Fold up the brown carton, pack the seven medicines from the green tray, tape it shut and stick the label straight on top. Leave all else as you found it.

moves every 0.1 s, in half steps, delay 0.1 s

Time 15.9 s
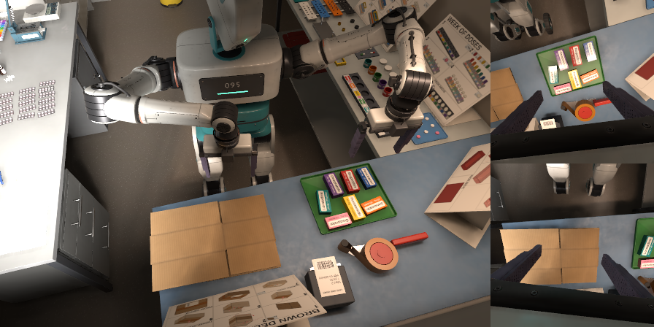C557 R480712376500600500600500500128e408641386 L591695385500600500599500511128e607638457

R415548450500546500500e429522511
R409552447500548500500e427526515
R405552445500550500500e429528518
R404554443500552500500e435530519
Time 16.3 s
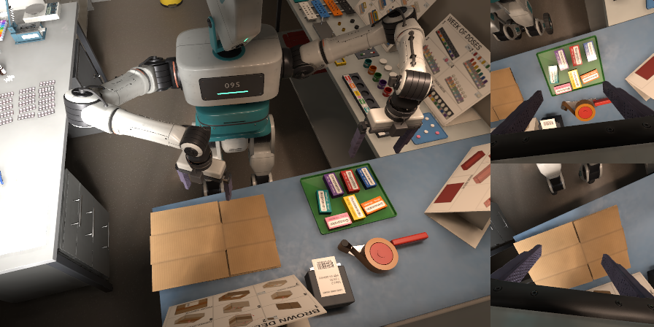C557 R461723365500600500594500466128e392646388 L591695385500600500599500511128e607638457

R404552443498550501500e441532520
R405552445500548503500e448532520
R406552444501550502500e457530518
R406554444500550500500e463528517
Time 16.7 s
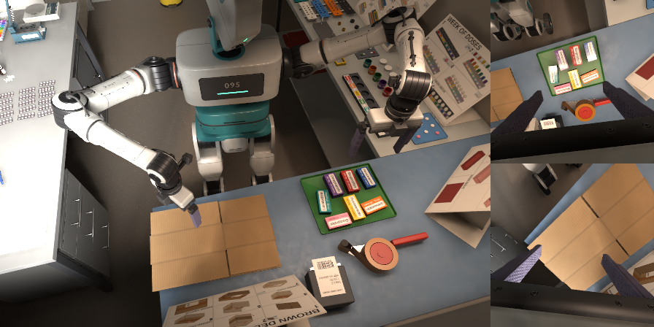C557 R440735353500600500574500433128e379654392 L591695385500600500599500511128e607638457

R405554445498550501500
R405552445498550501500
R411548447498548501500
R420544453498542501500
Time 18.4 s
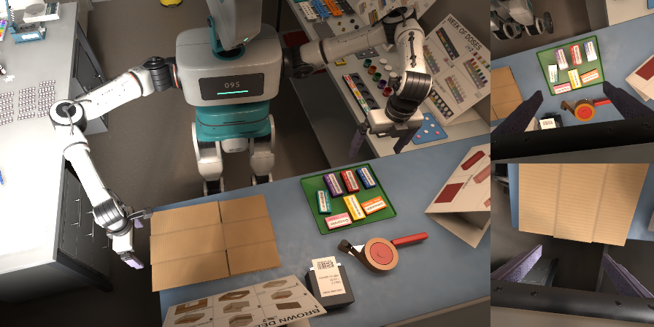C557 R406754333500600500519500402128e370666396 L591696384499600499599501513128e607638457

L507526485490482507500
L506532481489478508500
L505538479488476511500
L504544475486472515500
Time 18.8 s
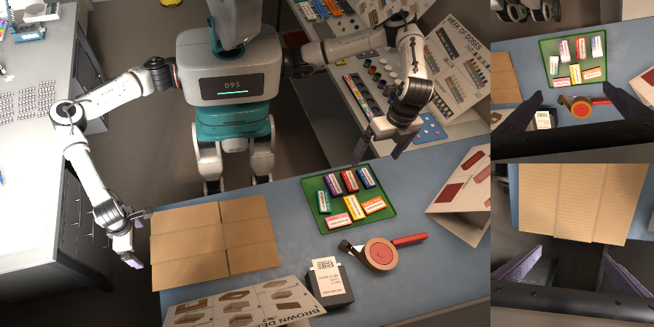C557 R406754333500600500519500402128e370666396 L592702381495599491596508527128e610642459

L502550472483468517500e518540522
L500554468482464520500
L493556466482462523500
L486558463482460527500
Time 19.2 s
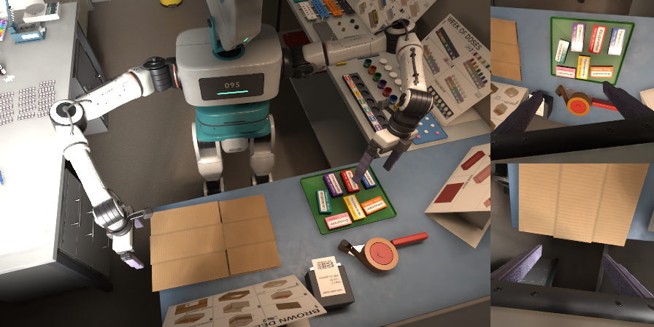C557 R406754333500600500519500402128e370666396 L592713374485596477584525548128e614651463

L478558459481458533500e516566523
L469558456481456538500e513572522
Re502492499 L456554455481454543500e509582523
L443548454480454548500
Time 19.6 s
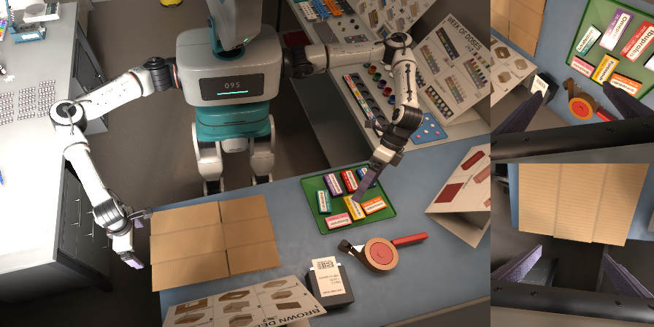C557 R406754333500600500519500402128e370666396 L586726365471586457555551566128e618665468

Re503496498 L432538452480456555500e499594520
L419526452481458563500e494596516
L407508451481460567500e488600511
L403490453478466569500e480602507
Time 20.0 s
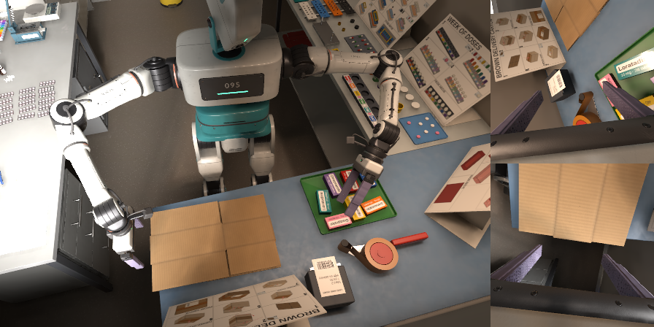C557 R406754333500600500519500402128e370665396 L570733355456562435503573568128e618685472

L407466451472474564500e474598501
L415446450460482550500e470592492
L429424448443490523500e471578479
L444412452428498488500e476558466
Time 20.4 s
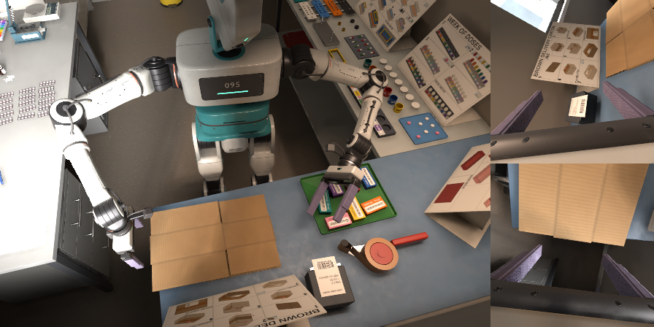C557 R406754333500600500519500402128e370665396 L551725344450522416460580545128e613706471

L455406461416500454500e483536456
L462412471410498429500e491514453
L461418483407496414500e497500451
L452424497405496408500e501492453
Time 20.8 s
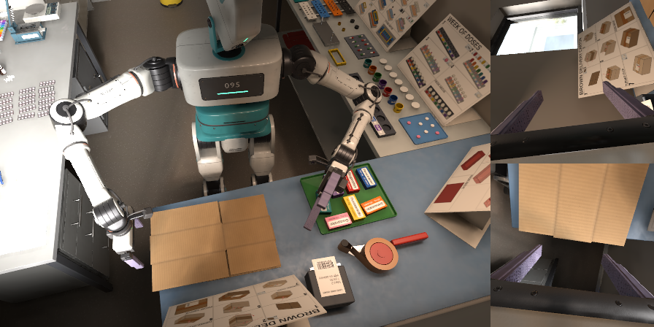C557 R406754333500600500519500402128e370665396 L541705337451485414497599485128e609715463

L442436512403496404500e501486453
L431448524400496404500e502482454
L422466538397498406500e502478454
L418486551395502410500e502476457
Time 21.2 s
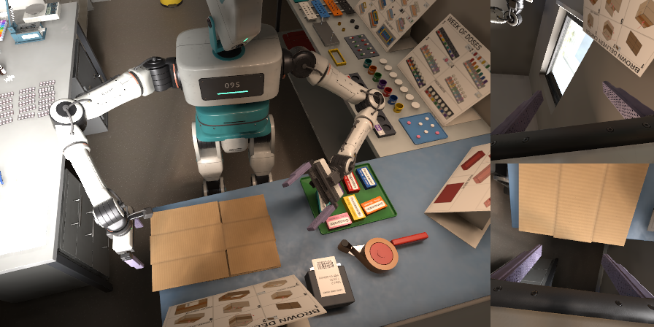C557 R406754333500600500519500402128e370665396 L527692340435466433554542427128e608713452

L417508559396506415500e502474457
L419530565396512419500e500474458
L425550570399518422500e500468458
L432570570402526427500e497468458
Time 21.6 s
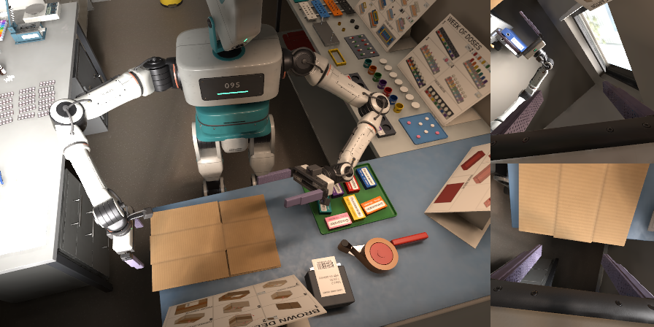C557 R406754333500600500519500402128e370665396 L509695354410473465545445430128e608708443

L441586569407532434500e492472454
L450596565413540439500e489470449
L459602560421546443500e484464443
L468602552429550445500e477466440
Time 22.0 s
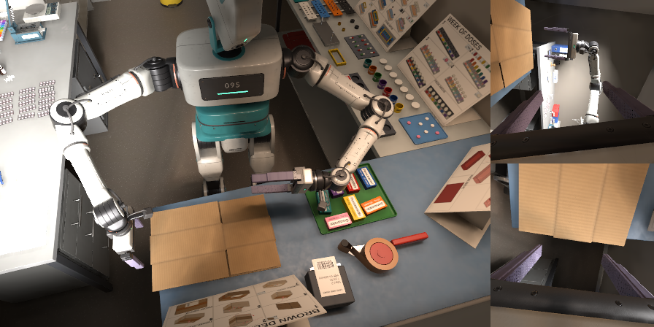C557 R406754333500600500519500402128e370665396 L497714369400507499494402483128e607701433

L478600542436550447500e472460436
L489596530443550450500e467458435
L503588518448550451500e463454438
L513578508454548452500e461450442
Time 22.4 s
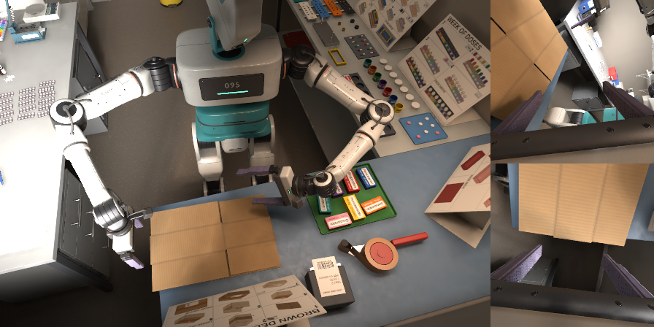C557 R406754333500600500519500402128e370665396 L494736377415548522462416538128e601693420

L525568494458544454500e463450451
L534558483459542456500e460446454
L543548474463540458500e463446462
L549538465466536458500e464454467
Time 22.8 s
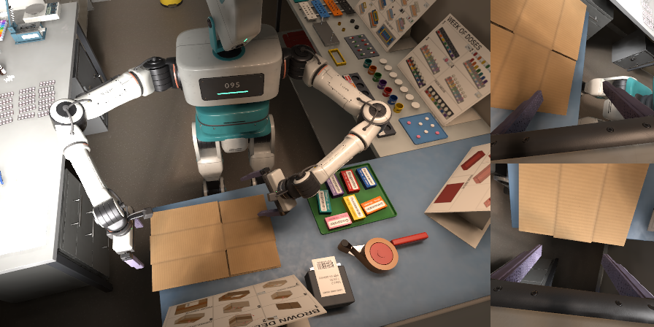C557 R406754333500600500519500402128e370665396 L500750375446580525458449575128e592682409

L553526460470532460500e463452472
L552516459473528462500e468450479
L549508458476524466500e471458484
L544500459479522471500e474462487
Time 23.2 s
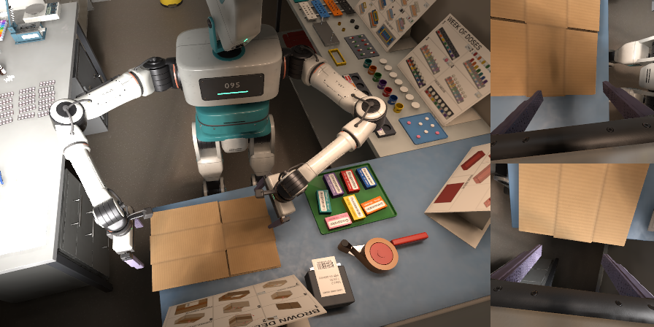C557 R406754333500600500519500402128e370665396 L511755366476596514467478592128e584672403

L541498464483518476500
L534494469485514479500
L527494476487510482500
L519494482491508487500
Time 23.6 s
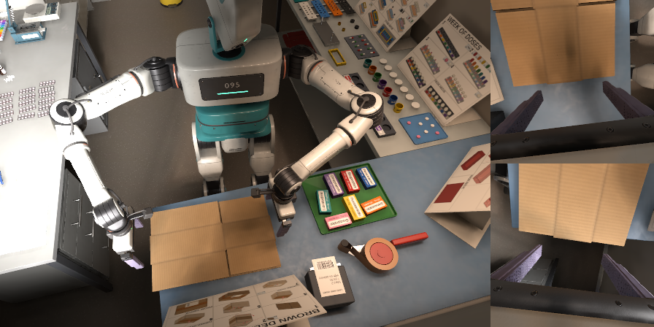C557 R406754333500600500519500402128e370665396 L519754358495600503477496597128e580666400

L511496487495506493500
L505498494498502497500
hold
hold
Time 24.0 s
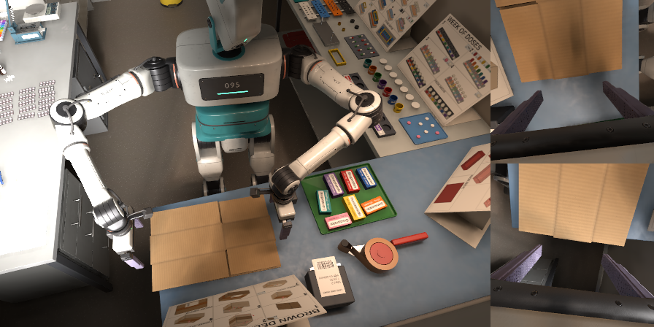C557 R406754333500600500519500402128e370665396 L521754356500600500481500598128e579664400

hold
R500514503500500500460 L500516497500500500460
R501530504500502500460 L502532496500502500460
R501544504500502500460 L500542497500502500460
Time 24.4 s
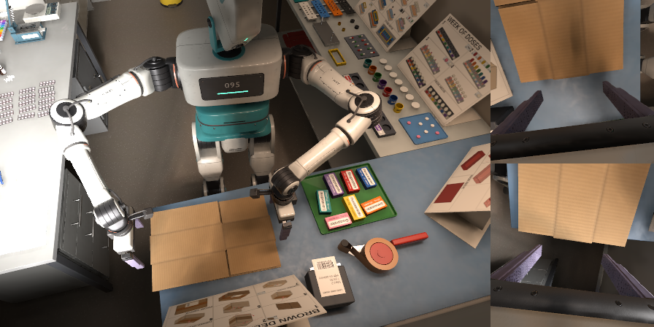C557 R406756333500600500519500402128e370665396 L522756356500600500481500598128e578664400

R501548502500500500460 L499546498e489518491
R498548501500500500460 L500548500500500500460
R499548498500500500475 L500548500500500500472
R500540500 L500540500
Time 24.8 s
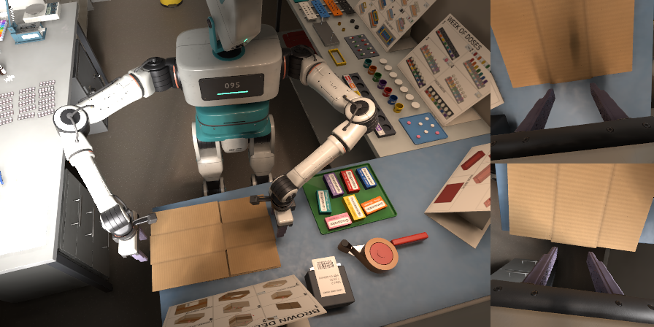C557 R406766334500600500519500402059e371670394 L522766356500600500481500598065e577669398

R500530500 L500532500
R500518500 L500518500
R500510500 L498510501
R504504502 L496504501
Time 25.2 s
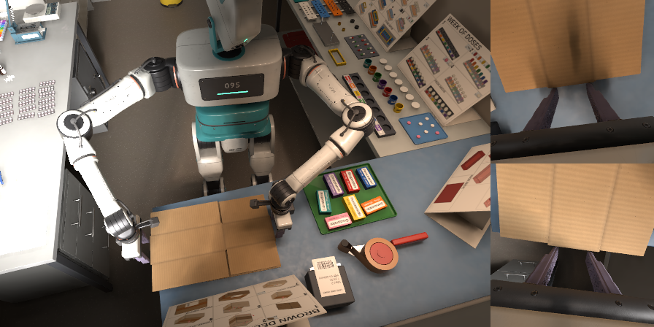C557 R406772334500600500519500402060e372673393 L522772356500600500481500598060e576673397

R508500501 L494500499
R513498501
R515498504
R518498505
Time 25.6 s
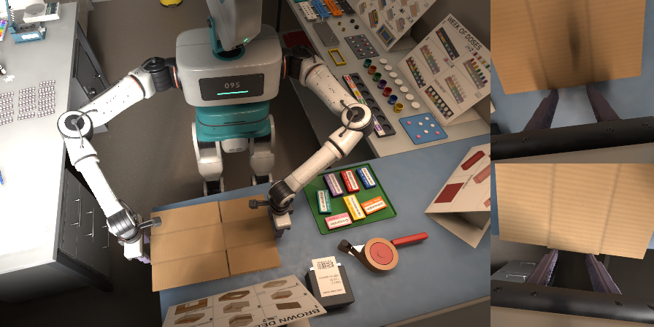C557 R407772334500600500519500402060e373673393 L521772356500600500481500598060e575673397

R522496504 L500500500
R527492508
R531488510500502497500 L494500499
R537484511 L493498500
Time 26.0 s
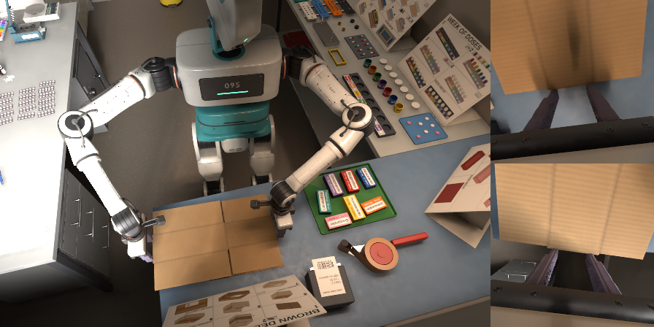C557 R409771335498600500518500402060e373672392 L523773356502600500482500598060e575673397

R542478512 L490498500499500506500
R545462512498502501500e513472494 L487498499498502514500
R549446514499502508500 L487496499496502522500
R559434517498502514500 L488496501496502525500
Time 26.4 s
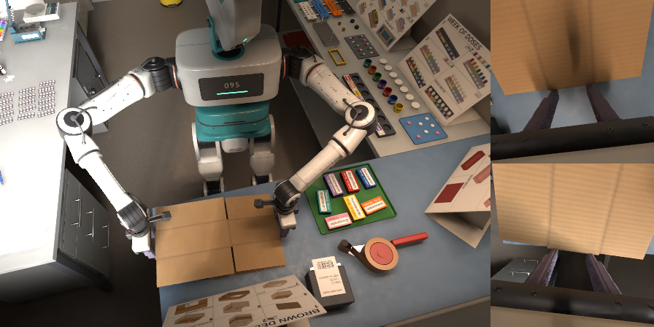C557 R413765337493600499517500401060e374669392 L526773356500600500483500599060e578673398

R561430521495502518500 L487494502495502528500
R568426523495502521500 L487494502495502528500
R572424525496502525500 L488494501495502528500
R578430528496502525500e588450475 L490494500495504528500
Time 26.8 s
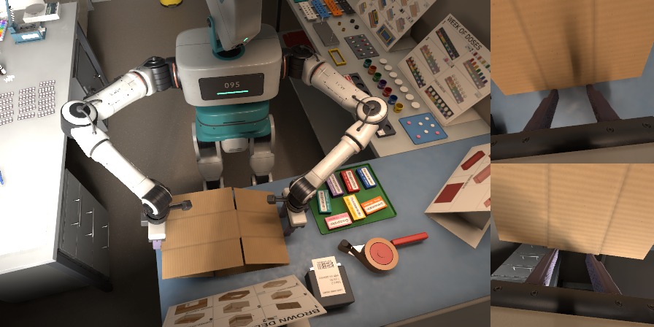C557 R421749340472596496516500401060e383658388 L529772357487599498484500599060e587674404

R581442528496504522500e593456479 L494494502495504528500
R581460528498504511500 L497494502495504528500
R583478527498504501500 L500494503495504528500
R586490528 L502496503497504527500
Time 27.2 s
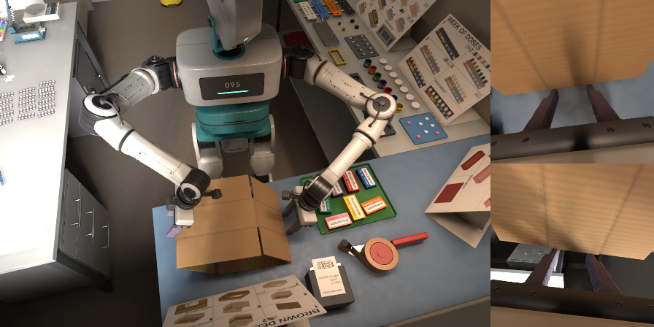C557 R435735345456590494513500401059e402649383 L531772358470595496487500599060e596678412

R587498526 L505496504497504527500
R578498521499504496500 L510496503496502525500
R573498520 L512496504497502524500
R572498518500504497500 L510496503497502524500
